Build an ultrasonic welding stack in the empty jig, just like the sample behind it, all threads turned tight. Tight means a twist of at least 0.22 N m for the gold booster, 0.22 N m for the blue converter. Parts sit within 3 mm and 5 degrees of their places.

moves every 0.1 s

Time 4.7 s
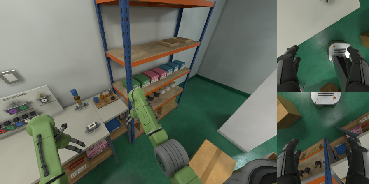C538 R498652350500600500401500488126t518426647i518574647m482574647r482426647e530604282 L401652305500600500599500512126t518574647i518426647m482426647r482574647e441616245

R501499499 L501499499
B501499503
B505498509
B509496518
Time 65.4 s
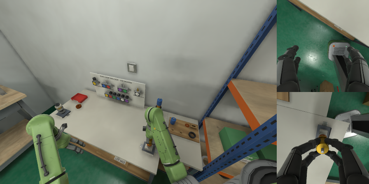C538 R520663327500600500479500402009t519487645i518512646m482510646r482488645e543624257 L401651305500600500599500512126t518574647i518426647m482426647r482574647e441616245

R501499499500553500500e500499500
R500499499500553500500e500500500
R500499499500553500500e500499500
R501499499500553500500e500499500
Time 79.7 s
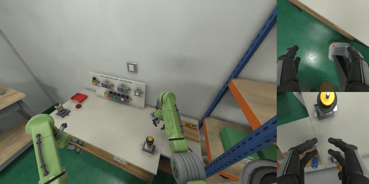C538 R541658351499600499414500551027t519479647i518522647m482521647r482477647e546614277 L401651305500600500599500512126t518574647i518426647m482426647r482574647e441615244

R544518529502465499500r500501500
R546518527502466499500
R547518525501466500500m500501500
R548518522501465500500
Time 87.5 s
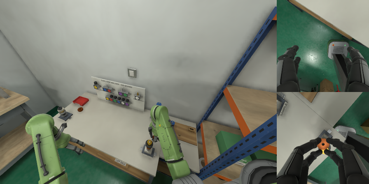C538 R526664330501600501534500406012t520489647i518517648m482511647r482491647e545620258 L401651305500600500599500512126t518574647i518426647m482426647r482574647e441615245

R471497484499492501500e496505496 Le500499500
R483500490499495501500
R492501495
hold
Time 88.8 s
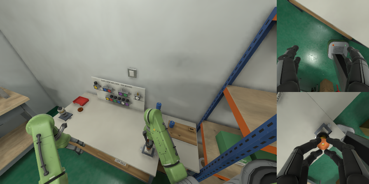C538 R519667327500600500541500409012t520489647i518517648m482511647r482491647e543623256 L401651305500600500599500512126t518574647i518426647m482426647r482574647e441615245

R500507499
R500506499
R501505499t499503498i500493497m500497498r500501498
Rt499495499i500499498m500505499r500494499
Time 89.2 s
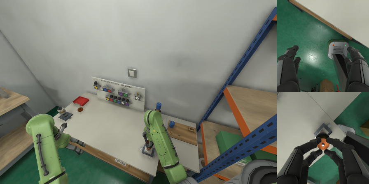C538 R519670327500600500541500409012t520489647i518517648m482511647r482491646e544625256 L401651305500600500599500512126t518574647i518426647m482426647r482574647e441615245

Rt499491499i500504499m500510500r500489500
Rt499491500i500505500m500512501r500488501
Rm500508501
Rr500496500
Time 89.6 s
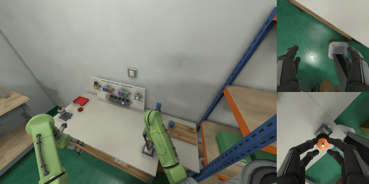C538 R519670327500600500541500409025t518480647i518520647m482520647r482480647e544625256 L401651305500600500599500512126t518574647i518426647m482426647r482574647e441615245

R501499500500499500500t500498500i500502500m500502500r500498500
R503494501500497500500t500493500i500507500m500507500r500493500
R507489505500495500500t500491500i500509500m500509500r500492500
R518490515500491500500
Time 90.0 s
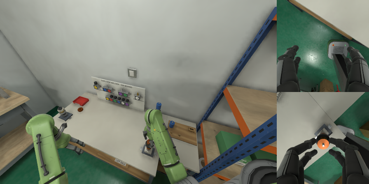C538 R520667328500600500545500411036t518474647i518525647m482526647r482474647e544623257 L401651305500600500599500512126t518574647i518426647m482426647r482574647e441615245

R529495525500488500500r500496500
R536501531500487500500
R539506534501487500500
R539510533501487500500
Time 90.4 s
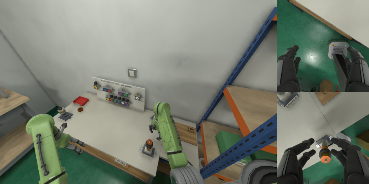C538 R535668341500600499561499421044t518470647i518530647m482530647r482470647e545620267 L401651305500600500599500512126t518574647i518426647m482426647r482574647e441615245

R538511532501487500500
R538512532501487500500
R537514533501487499500
R537515533501487499500
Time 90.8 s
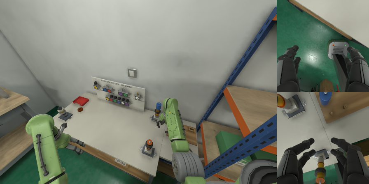C538 R551673356500600499575499434044t518470647i518530647m482530647r482470647e549619280 L401651305500600500599500512126t518574647i518426647m482426647r482574647e441615245

R537515533501487500500
R537516532502487500500
R537516532502487500500
R535516530502487499500
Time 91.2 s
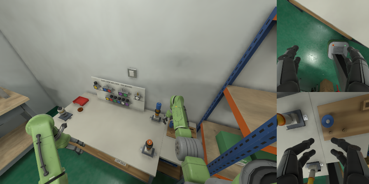C538 R567681370499600499587500451044t518470647i518530647m482530647r482470647e556616295 L401651305500600500599500512126t518574647i518426647m482426647r482574647e441615245

R531514527502488499500
R522511519501490500500
R513506511501493500500
R505502504
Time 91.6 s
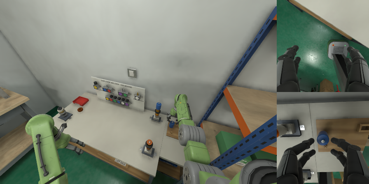C539 R577686379499600499593500464044t518470647i518530647m482530647r482470647e561611305 L401651305500600500599500512126t518574647i518426647m482426647r482574647e441615244

hold
R499499499
hold
R500501499
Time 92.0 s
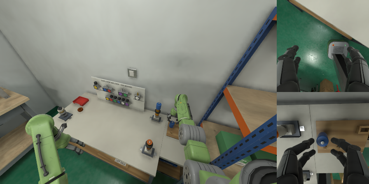C538 R578686380500600500594500465044t518470647i518530647m482530647r482470647e562611305 L401651305500600500599500512126t518574647i518426647m482426647r482574647e441615245

R500507500
R500513500
R499520499
R499524499t500504500i500497500m500497500r500503500
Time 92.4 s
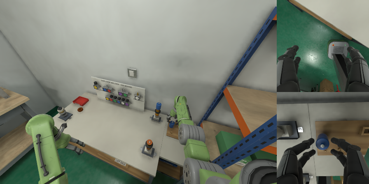C538 R578692380500600499594500465044t518470647i518530647m482530647r482470647e562613306 L401651305500600500599500512126t518574647i518426647m482426647r482574647e441615244

R500520499t500506500i500494500m500494500r500505500
R500514498
R500507498t500506500i500494500m500494500r500505500
Rt500506500i500494500m500494500r500505500
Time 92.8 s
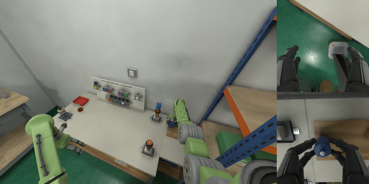C538 R578699380500600500594500465032t518476647i518524647m482525647r482475647e562614308 L401651305500600500599500512126t518574647i518426647m482426647r482574647e441615244

Rt500506500i500494500m500494500r500505500
Rt500501500i500494500m500494500r500501500
Rt500503499i500498499m500497499r500502499
Rt500508497i500491496m500490496r500510497
Rt500514495i500484494m500483494r500518494
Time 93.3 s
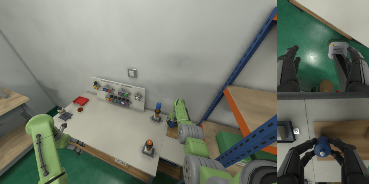C538 R578699380500600500594500465025t518479647i518520647m482521647r482477647e562614308 L401651305500600500599500512126t518574647i518426647m482426647r482574647e441615244

Rt500516494i500480492m500479492r500522492
Rr500520493
R499498499r500519493
hold
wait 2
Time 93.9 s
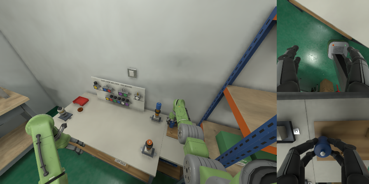C538 R578699380500600500594500465022t519481646i518519646m482520647r482479646e562614308 L401651305500600500599500512126t518574647i518426647m482426647r482574647e441615244

R497492496501497500500
R493485493501494500500
R486477486500490499500
R478470479500487499500
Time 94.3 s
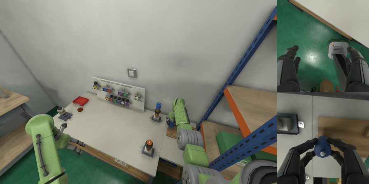C539 R573692376500600500597500476022t519481646i518519646m482520647r482479646e559616302 L401651305500600500599500512126t518574647i518426647m482426647r482574647e441615244

R472469473500487500500
R469469471499487500500
R468471471499486500500
R468472471499486501500
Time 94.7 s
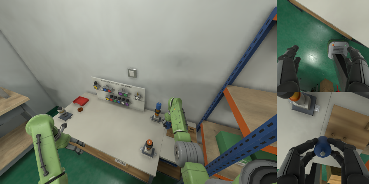C538 R560679364500600501600500496022t519481646i518519646m482520647r482479646e553618288 L401651305500600500599500512126t518574647i518426647m482426647r482574647e441615245

R467473470499487501500
R467474470499487500500
R467475469499486500500
R467475469499486500500
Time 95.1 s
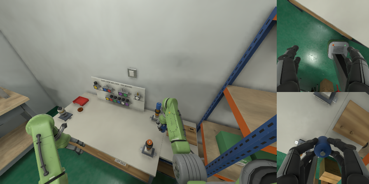C538 R546669351500600501599499516022t519481646i518519646m482520647r482479646e548616275 L401651305500600500599500512126t518574647i518426647m482426647r482574647e441615245

R466476469499486500500e492497477
R466477468499486501500e493504480
R466478468499487501500e494505481 Le499500501
R466479469499487500500e494500483
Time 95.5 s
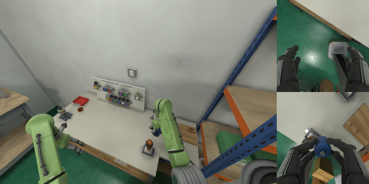C538 R531659338500600501593499536022t519481646i518519646m482520647r482479646e545617265 L401651305500600500599500512126t518574647i518426647m482426647r482574647e441615245

R467482470499486500500e495498484
R470487472499487500500e497497486
R478494479499490500500
R488501487499493501500
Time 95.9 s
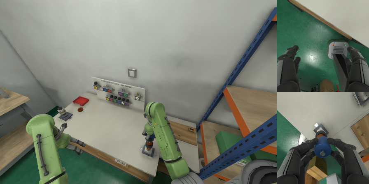C538 R520655328501600501586499552022t519481646i518519646m482520647r482479646e543616258 L401651305500600500599500512126t518574647i518426647m482426647r482574647e441615245

R495502494
hold
hold
hold
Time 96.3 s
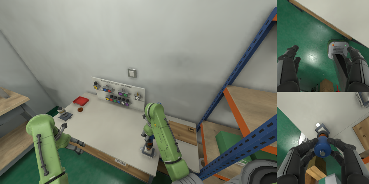C538 R519656327500600500585500553022t519481646i518519646m482520647r482479646e543617257 L401651305500600500599500512126t518574647i518426647m482426647r482574647e441615245

hold
hold
R501499498
R501500498
hold
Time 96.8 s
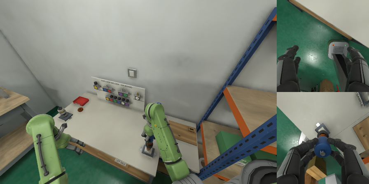C538 R519656327500600500585500553022t519481646i518519646m482520647r482479646e543617257 L401651305500600500599500512126t518574647i518426647m482426647r482574647e441615245

hold
Rt499514495i501481493m501480492r501519493
hold
R501500499
R501503499
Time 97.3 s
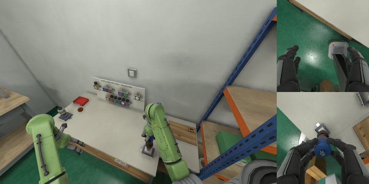C538 R520657327500600500585500553022t519481646i518519646m482520647r482479646e543617257 L401651305500600500599500512126t518574647i518426647m482426647r482574647e441615245

R501505499i501481493m501480492r501519493
R501506499i501481493m501480492r501519493
R500504499i501481493m501480492r501519493
R500504499i501481493m501480492r501519493
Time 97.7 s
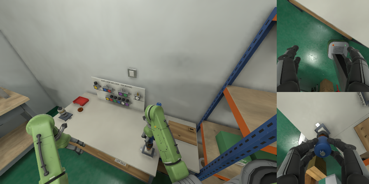C538 R519659327500600500585500553022t519481646i518519646m482520647r482479646e543619257 L401651305500600500599500512126t518574647i518426647m482426647r482574647e441615245

R500502499500512500500i501481493m501480492r501519493
R501500499500534500500i501481493m501480492r501519493
R501499498500550500500i501481493m501480492r501519493
R501499499500554500500i501481493m501480492r501519493
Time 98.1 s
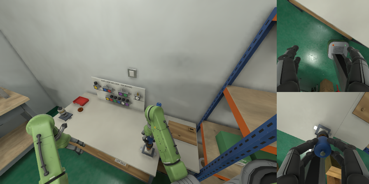C538 R520660327500600500600500501022t519481647i518519646m482520646r482479646e543622258 L401651305500600500599500512126t518574647i518426647m482426647r482574647e441615245

R500499499500555500500i501481493m501480492r501519493e499502502
R500499499500555500500i501481493m501480492r501519493e500498500
R500499499500554500500i501481493m501480492r501519493e500499500
R501499499500555500500i501481493m501480492r501519493e500500500
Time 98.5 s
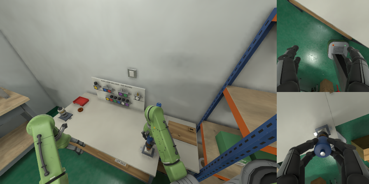C538 R519661327500600500568500427022t519481647i518519646m482520646r482479646e543623258 L401652305500600500599500512126t518574647i518426647m482426647r482574647e441616245

R501499499500555500500i502481493m501480492r502519493e500500500
R500499499500555500500i502481493m502480492r502519493e500500500
R500499499500555500500i502481493m502480492r502519493e500499500
R500499499500555500500i502481493m502480492r502519493e500499501
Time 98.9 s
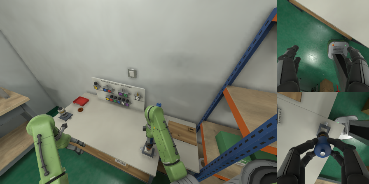C538 R520661327500600500492500400022t519481647i518519646m482520646r482480646e543623258 L401652305500600500599500512126t518574647i518426647m482426647r482574647e441616245

R501499499500555500500i502481493m502480492r502519493e500499501
R501499499500555500500i502481493m502480492r502519493e500500501
R501499499500555500500i502481493m502480492r502519493e500500500
R500499499500555500500i502481493m502480492r502519493e500499501
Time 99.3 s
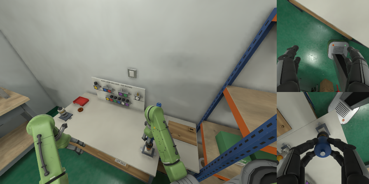C538 R520661327500600500421500439022t519481647i518519646m482520646r482480646e543623258 L401652305500600500599500512126t518574647i518426647m482426647r482574647e441616245

R500499499500555500500i502481493m502480492r502519493e500499501
R501499499500555500500i502481493m502480492r502519493e500500500
R501499499500555500500i502481493m502480492r502519493e500500500
R501499499500555500500i502481493m502480492r502519493e500500500
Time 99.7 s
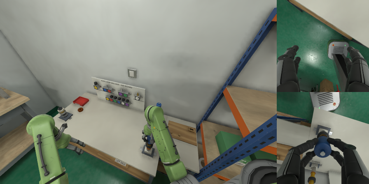C538 R520661327500600500402500517022t519481647i518519646m482520646r482480646e543623258 L401652305500600500599500512126t518574647i518426647m482426647r482574647e441616245

R501499499500555500500i502481493m502480492r502519493e500500500
R501499499500555500500i502481493m502480492r502519493e500500500
R501499499500555500500i502481493m502480492r502519493e500499500
R500499499500555500500i502481493m502480492r502519493e500500500
